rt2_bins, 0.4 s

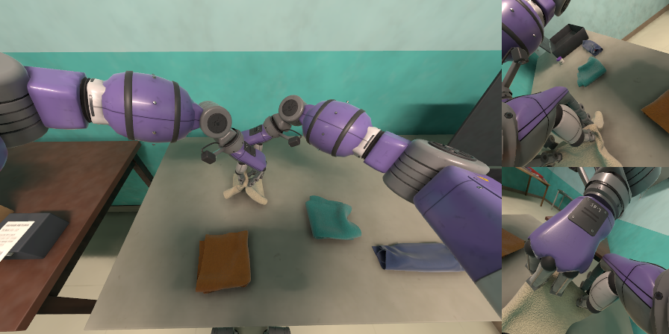R 548 19 108, 0 16 -99, 0 99 16, 5, tips 16 32 125, 23 52 126, 4 52 127, -13 47 122. L 464 8 109, 0 14 -99, -1 99 14, 5, tips 16 -30 126, 23 -50 125, 8 -50 126, -13 -49 122. Base. Head 0 49. Camera 161 1 520, 66 0 -75, 0 -100 0

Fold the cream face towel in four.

0 130 138 146 167 128 128 255 128 128 128 128 127 127 128 128 128 128 128 128 131 138 147 167 128 128 255 128 128 128 128 128 128 128 128 128 128 128 128 128 128 128 128 128
